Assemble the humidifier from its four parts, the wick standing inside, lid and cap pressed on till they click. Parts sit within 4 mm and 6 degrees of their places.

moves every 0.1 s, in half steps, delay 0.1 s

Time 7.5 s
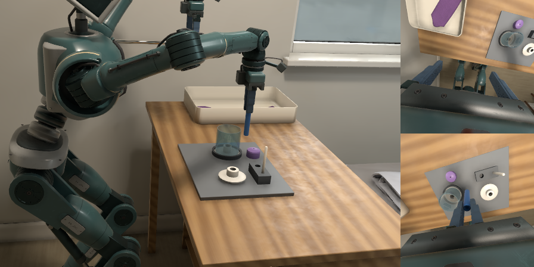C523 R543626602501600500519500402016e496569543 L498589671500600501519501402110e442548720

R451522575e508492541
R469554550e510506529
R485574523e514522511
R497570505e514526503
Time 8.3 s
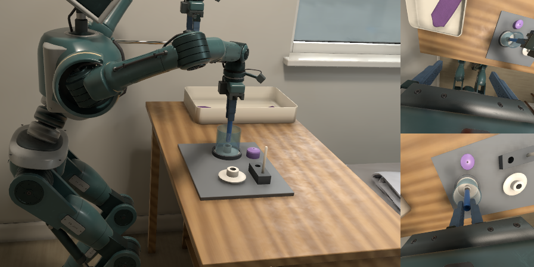C523 R533641618500600500519500402016e499571552 L498589671500600501519501402110e442548720

hold
R500510500
R500520500
R500526500
R500526500
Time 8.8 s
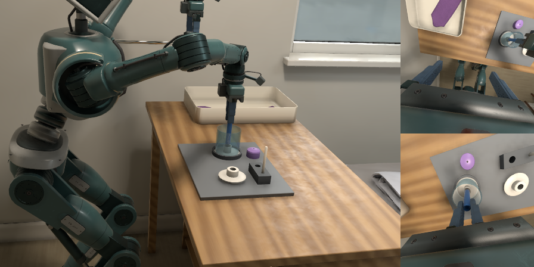C523 R533643618500600500519500402016e500572552 L498589671500600501519501402110e442548720

R500530500
R500530500
R500518502
hold
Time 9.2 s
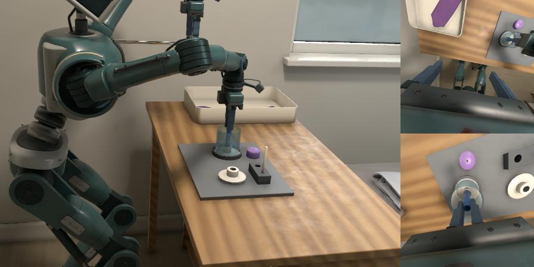C523 R533650618500600500519500402016e501575552 L498589671500600501519501402110e442548720

hold
hold
R500500500500500502511
hold
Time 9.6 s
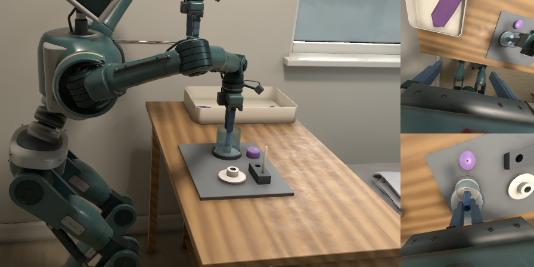C523 R533650618500600500519500402016e501575552 L498589671500600501519501402110e442548720

hold
hold
hold
R500498500
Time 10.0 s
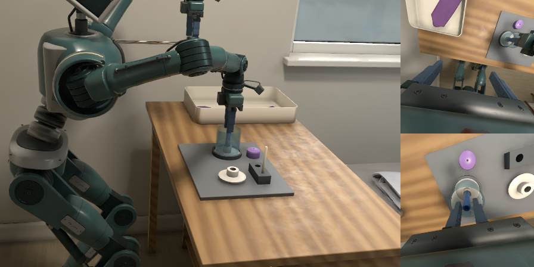C523 R533650618500600500519500402027e501575552 L498589671500600501519501402110e442548720

R500486500
R500464500
R503440495e487472493
R508422483e483468486
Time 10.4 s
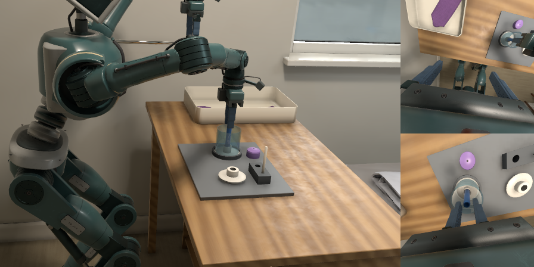C523 R533645618500600500519500402027e501574552 L498589671500600501519501402110e442548720

R521432462e481476473
R537464434e487496458
R549494415e490510451
R553510407500500500500
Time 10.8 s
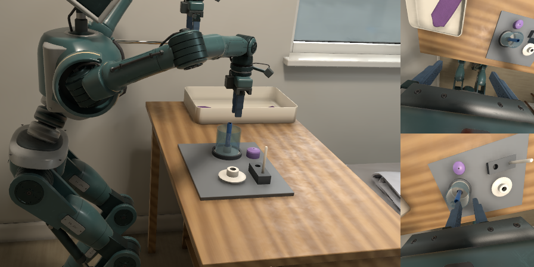C523 R539634607500600500519500402027e497570547 L498589671500600501519501402110e442548720

R551516407
R551516407
R551516409
R550516411e494518472
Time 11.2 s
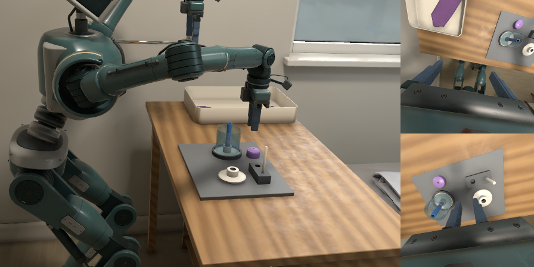C523 R550637587500600500519500402027e496575536 L498589671500600501519501402110e442548720

R541520425e496514481
R527524451
R516530475
R508532492
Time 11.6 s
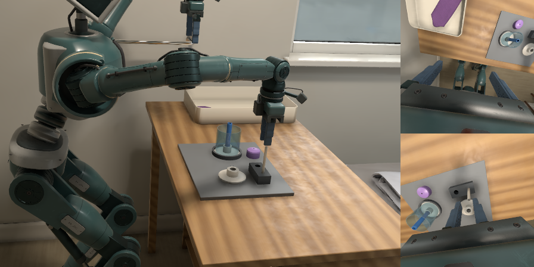C523 R557641574499600500519500402027e495578532 L498589671500600501519501402110e442548720

R502526498
hold
hold
hold
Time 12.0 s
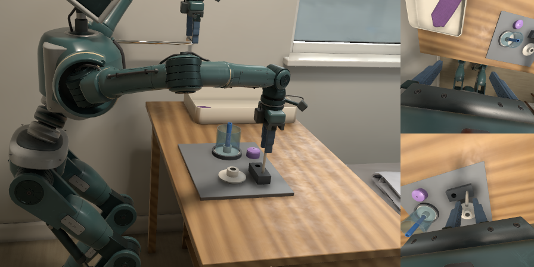C523 R558646573500600500519500402027e496581532 L498589671500600501519501402110e442548720

R500500500
R500500500500500498481
hold
R500500500500500500500
hold
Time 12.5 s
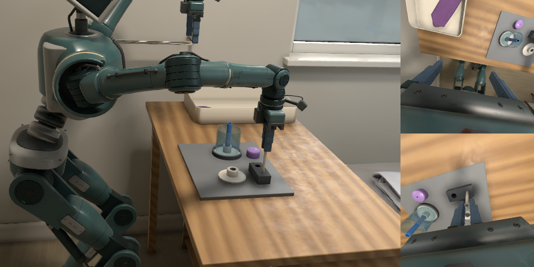C523 R558646573501600500519500402008e496581531 L498589671500600501519501402110e442548720

R500498500
R498480500
R500458502500500500497
R500436502
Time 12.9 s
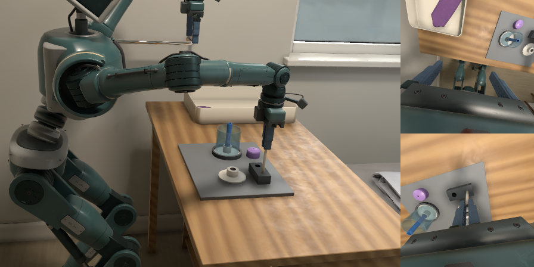C523 R558643573500600500519500402007e496580531 L498589671500600501519501402110e442548720

R497424503
R487420522
R476426546e493460523
R463442568e494462527
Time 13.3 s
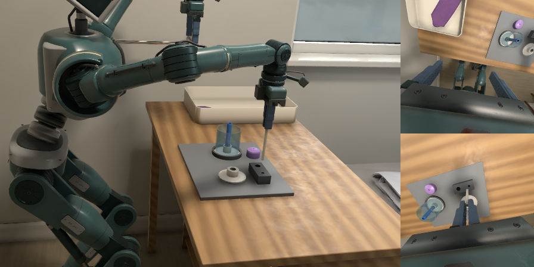C523 R556627576500600500519500402007e494575533 L498589671500600501519501402110e442548720

R456460580e498468530
R453472586e501474533
R454472588e502474539
R452474588e501476543
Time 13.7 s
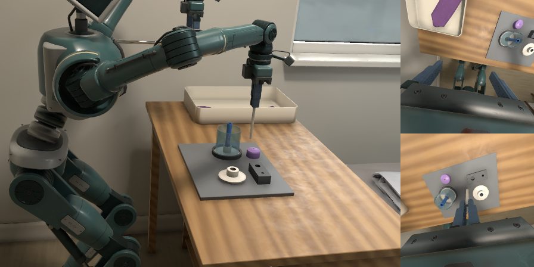C523 R547619593500600500519499402007e493567539 L498589671500600501519501402110e442547720

R454474588e500476545
R455478584e502480548
R459484577e500482545
R470500555
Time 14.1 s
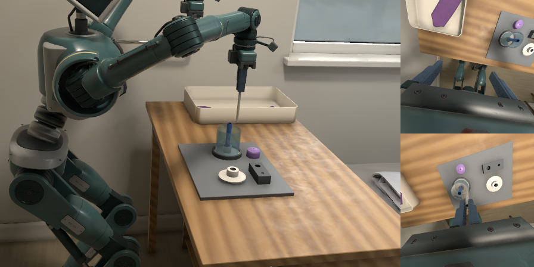C523 R537613612500600500518499402007e494562549 L498589671500600501519501402110e442547720

R483512531
R493512513
hold
hold
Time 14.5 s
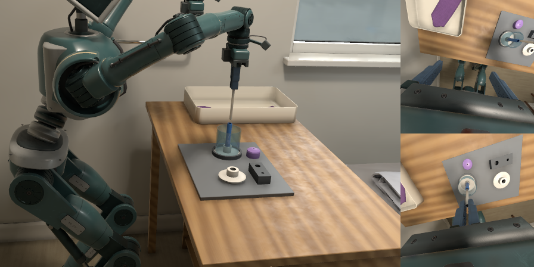C523 R534615618500600500518500402007e494561554 L498589671500600501519501402110e442548720

hold
R498510498
R496520499
R498524500
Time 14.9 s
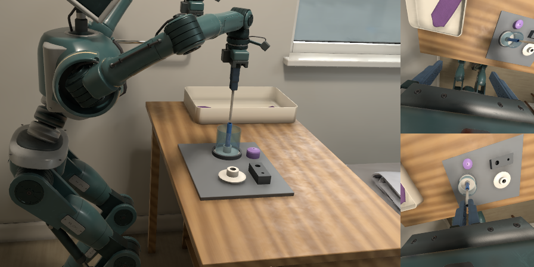C523 R533616618500600500519500402007e494562553 L498589671500600501519501402110e442548720

R500526500
R500536498
R502548498
R502560500e511518498
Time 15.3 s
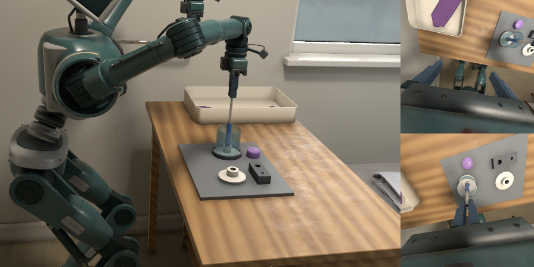C523 R533623618500600500519500402007e495564552 L498589671500600501519501402110e442548720

R502568500e510520500
R500568500e512524501
R500564500e513524499
R500550500e510518500
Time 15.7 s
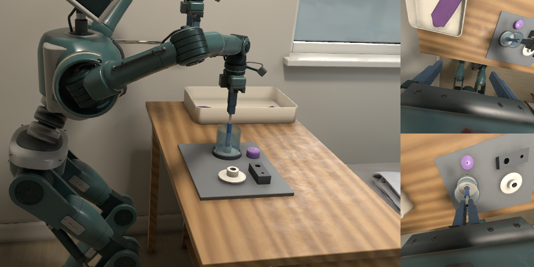C523 R534637618500600500519500402007e498569552 L498589671500600501519501402110e442548720

R500534500
R500516500
hold
R500502500
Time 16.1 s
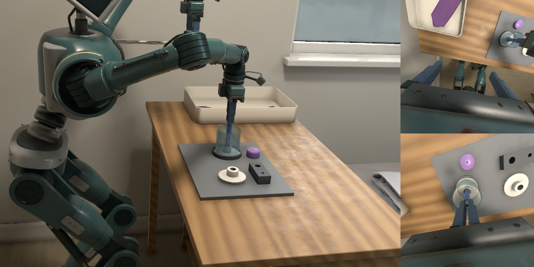C523 R533643618501600500519500402007e499571552 L498589671500600501519501402110e442548720

hold
R500502500500500502540
R500500500500500502540
R500498500500500500540
R500496502500500498532
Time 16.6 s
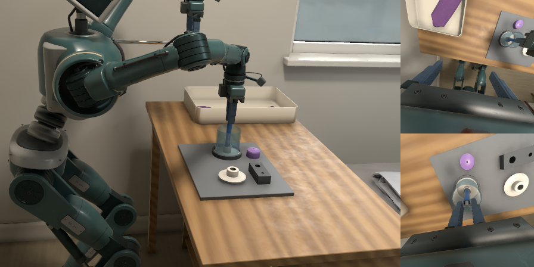C523 R533643617500600500519500402025e500572552 L498590671500600501519501402110e442548720

R500492500
R500474498
R500456490
R501462457
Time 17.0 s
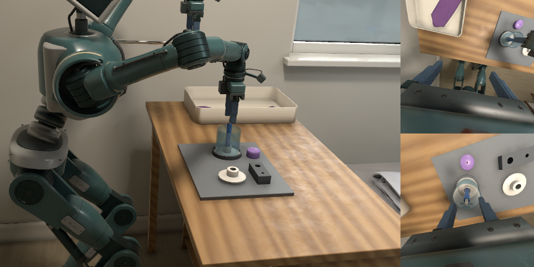C523 R533639617500600500519500402052e499571552 L498589671500600501519501402110e442548720

R505486421e480496434
R505522403e478510422
R505548403e480522424
R504560407e481532426
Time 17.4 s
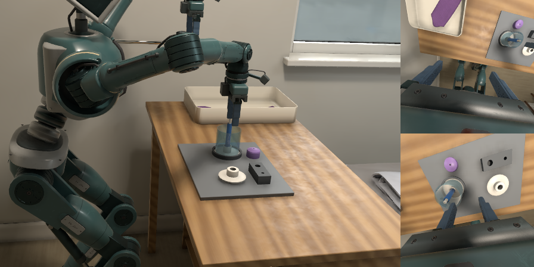C523 R534639601500600500519500402052e495570540 L498589671500600501519501402110e442548720

R506564407e480534432
R506564409e479538436
R504562417e480548440
R502552435e482544451
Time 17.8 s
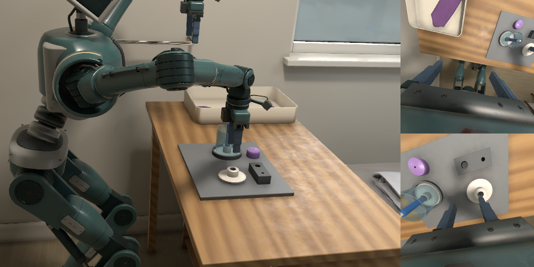C523 R535652582500600500519500402052e491577525 L498589671500600501519501402110e442548720

R501538457
R502518480
R501506494
hold
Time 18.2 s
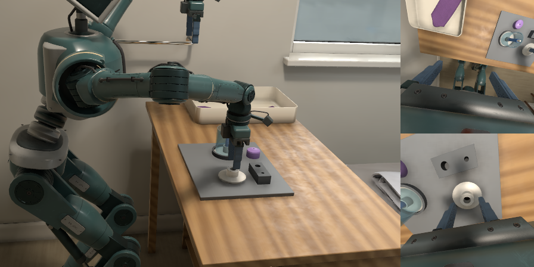C523 R535659574500600500519500402052e488584518 L498589671500600501519501402110e442548720

hold
R498518502
R498536502
R498542502
R500534502
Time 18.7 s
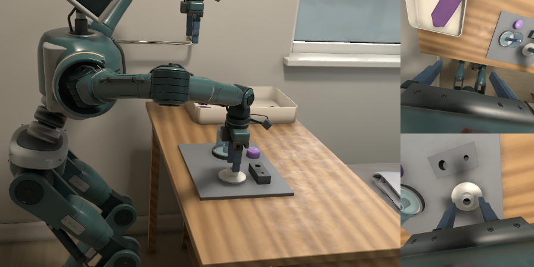C523 R535663574500600500519500402052e489585519 L498589671500600501519501402110e442548720

R500520500e504518499
Re501514496
R500502500
hold
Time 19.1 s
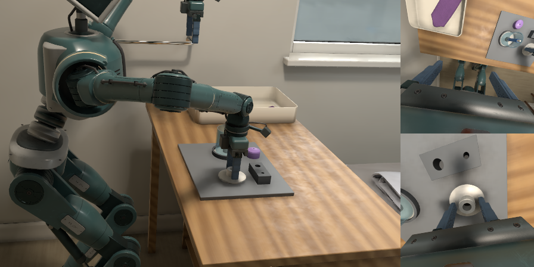C523 R535668574500600500519500402052e490589519 L498589671500600501519501402110e442548720

R500500500500500500460
R500500500500500500460
R500500500500500500460
R500500500500500500461
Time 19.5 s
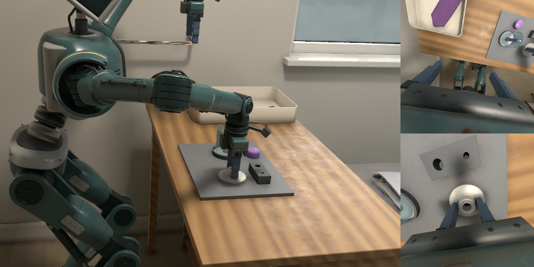C523 R535668574500600500519500402039e490589519 L498589671500600501519501402110e442548720

hold
hold
R500496502
R500482510
R499462522
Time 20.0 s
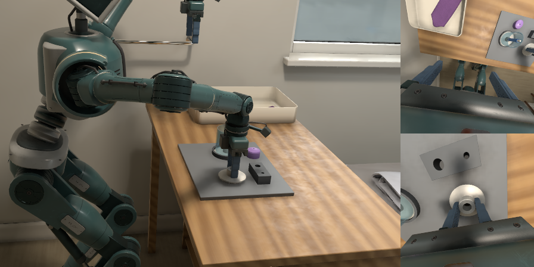C523 R535667574500600500519500402035e490589519 L498589671500600501519501402110e442548720

R499444543
R497434561e515464536
R497428569e517460545
R496426573e516460549
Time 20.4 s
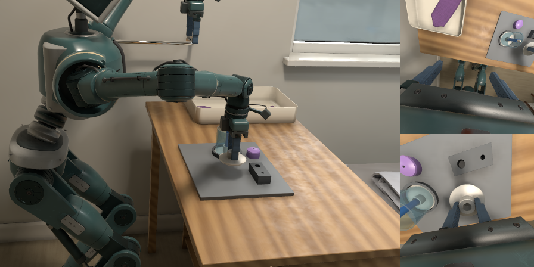C523 R535655584500600500519500402035e492584523 L498589671500600501519501402110e442548720

R496426575e517464553
R496426575e515464554
R496428575e512466558
R497432577e511468562
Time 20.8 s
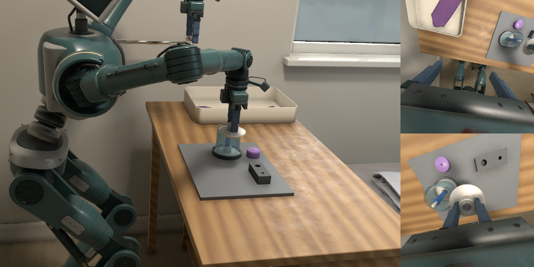C523 R534639600500600500519499402035e495576534 L498589671500600501519501402110e442547720

R497450579e512476566
R498472575e513484564
R499504551e511498543
R501526525502500500500e508510518
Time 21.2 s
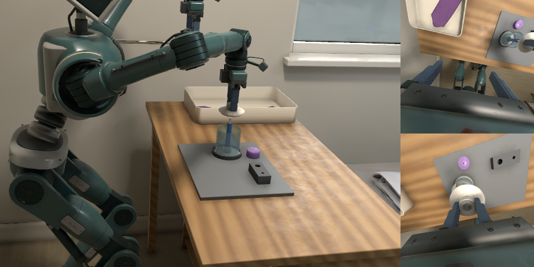C523 R533630616500600499519499402035e498570548 L498589671500600501519501402110e442548720

R501526506
hold
hold
hold
R498510500
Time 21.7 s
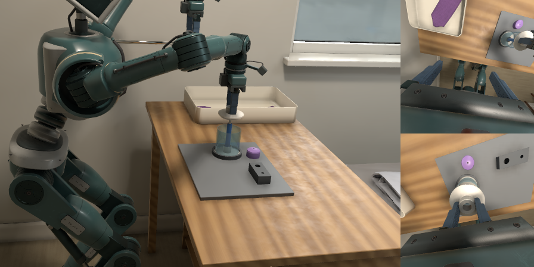C523 R533634618500600500519500402035e499572551 L498589671500600501519501402110e442548720

R498522500
R500536500
R500542500
R500542500
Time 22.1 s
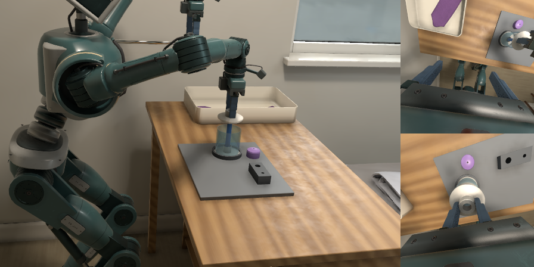C523 R533639618500600500519500402035e500574551 L498589671500600501519501402110e442548720

R500536500
R500532500
R500526500
R500524500
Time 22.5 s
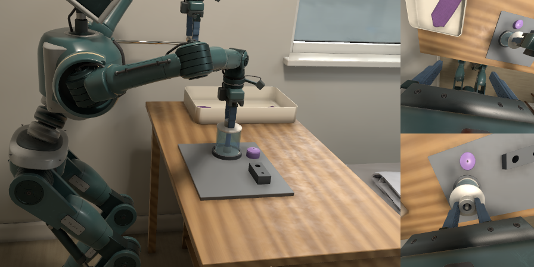C523 R533647618500600500519500402035e502577551 L498589671500600501519501402110e442548720

R500530500
R500532498
R498528498
R498516498
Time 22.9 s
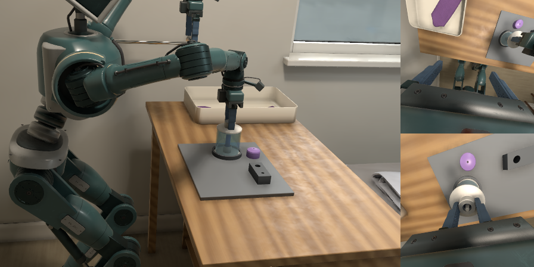C523 R533648618501600500518500402035e502578551 L498589671500600501519501402110e442548720

R498504498e498494500
R498500500
hold
hold
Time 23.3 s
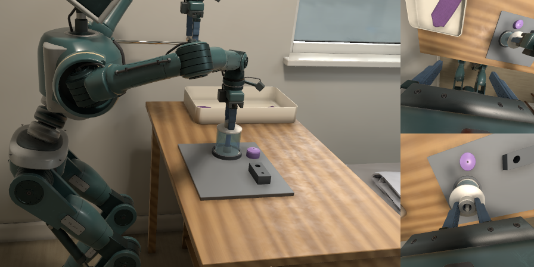C523 R533647618501600500519500402035e501577551 L498590671500600501519501402110e442548720

R500500500500500502527
hold
hold
hold
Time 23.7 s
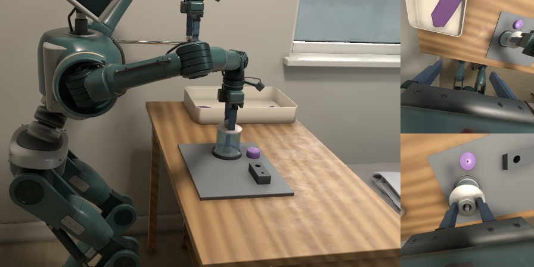C523 R533647618500600500519500402050e501577551 L498589671500600501519501402110e442548720

hold
hold
R500498500
hold
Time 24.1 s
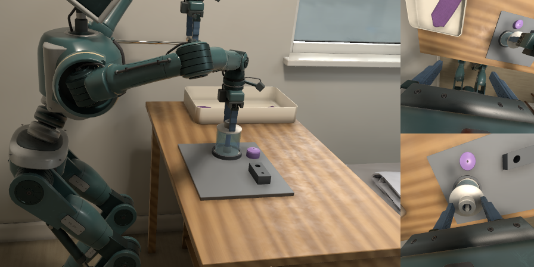C523 R533647618500600500519500402062e502577551 L498589671500600501519501402110e442548720

R500486500
R500464500
R515460499500508500500
R540478496500522500500
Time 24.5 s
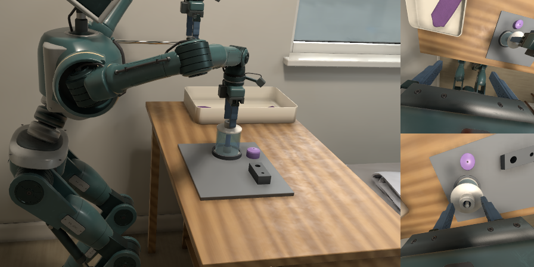C523 R534642618500600500518500402062e501575551 L498589671500600501519501402110e442548720

R559510494500532500500
R566542496500536500500
R564564496500536500500
R561572495500536500500
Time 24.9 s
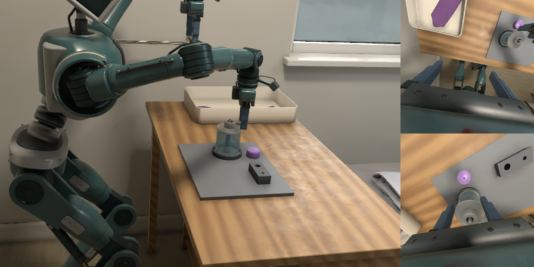C523 R546647617500600500495500400062e503578555 L498589671500600501519501402110e442548720

R548564496500530500500
R531554499500522498500
R516536500500514498500
R506516499
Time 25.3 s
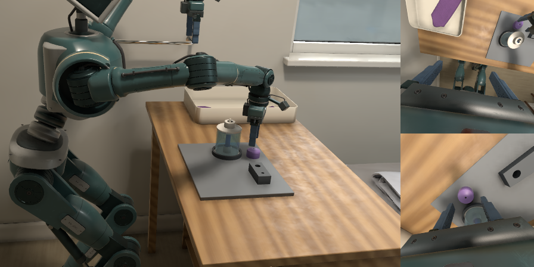C523 R554659616500600500475500403062e506587561 L498589671500600501519501402110e442548720

hold
hold
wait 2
R502512502
R501526504e502506511
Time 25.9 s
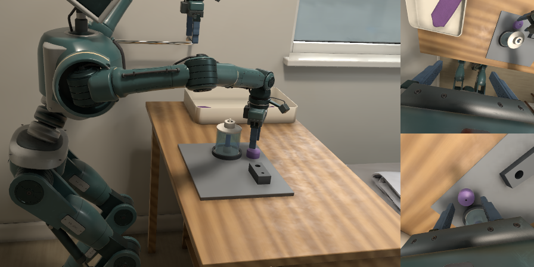C523 R555660616500600500474500403062e506588561 L498589671500600501519501402110e442548720

R501536504
R502534502
R500532500
R500524500
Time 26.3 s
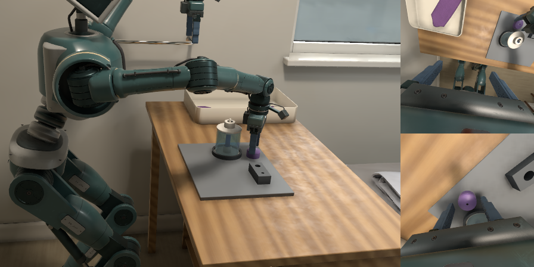C523 R555667617500600500474500403062e507591563 L498589671500600501519501402110e442548720

R500514500
hold
hold
hold
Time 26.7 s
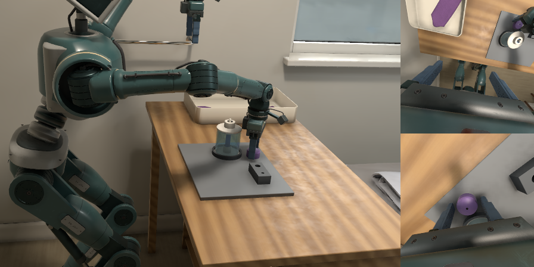C523 R555670617500600500474500403062e507593563 L498589671500600501519501402110e442548720

R500498502500500500460
R500498500500500500460
R500500500500500500460
R500500500500500500460
R500500500500500500460
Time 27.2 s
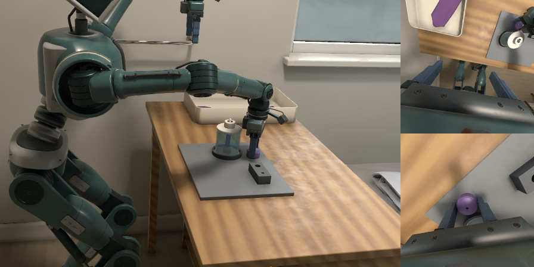C523 R555670617500600500474500403045e507592563 L498589671500600501519501402110e442548720

R500500500500500500490
R500490500500500500490
R500472500500500500490
R498446500
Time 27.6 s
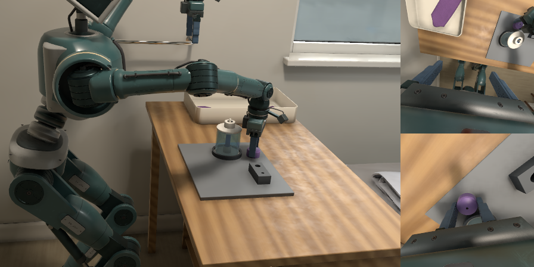C523 R555669617500600500474500403044e507592563 L498589671500600501519501402110e442548720

R496424499
R494410501
R487406501
R475408501
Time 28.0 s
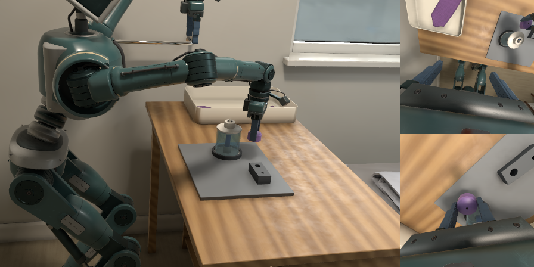C523 R554652617500600500474500403044e505585561 L498589671500600501519501402110e442548720

R459414501e480444481
R440436501
R426466502
R428492503
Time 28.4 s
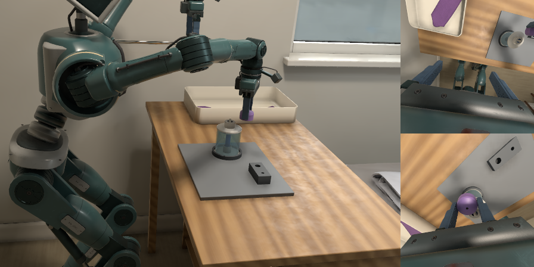C523 R544636617501600500474500403044e501574557 L498589671500600501519501402110e442548720

R444504502
R467506503
R485504503
hold
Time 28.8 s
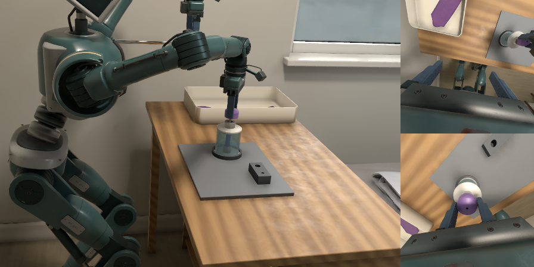C523 R534637618500600500474500403044e499571552 L498589671500600501519501402110e442548720

hold
hold
R500510498
R500518498
R500524500
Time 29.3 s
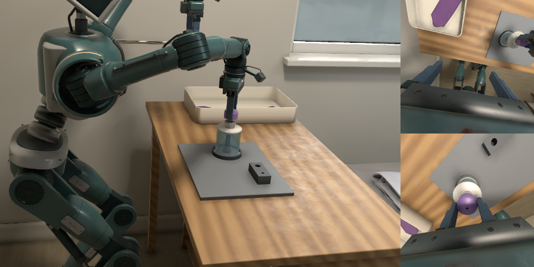C523 R534638618500600500474500403044e499571552 L498589671500600501519501402110e442548720

R500524500
R500524500
R500524500
R500524498
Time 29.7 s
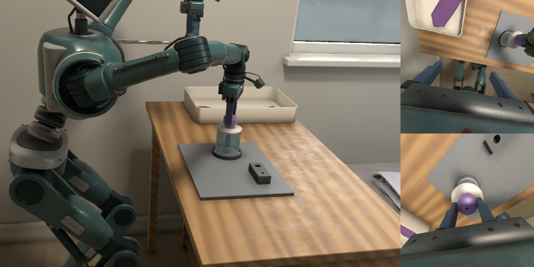C523 R534643618500600500474500403044e500573552 L498589671500600501519501402110e442548720

R500530498
R502532498
R502530498
R502522498e500500502
